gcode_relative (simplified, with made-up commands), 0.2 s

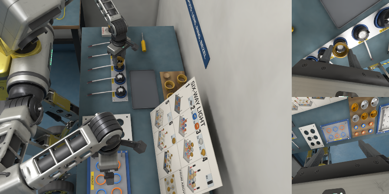R 301 -390 311, 0 0 -100, 0 -100 0, 110. L 363 219 63, 0 0 -100, -72 -69 0, 46. Base. Camera 318 -680 1081, 12 55 -83, 99 -11 7

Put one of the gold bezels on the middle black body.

T2 G91 G1 X0.0 Y0.0 Z0.0 A0.0 B0.0 C0.0 S61.4
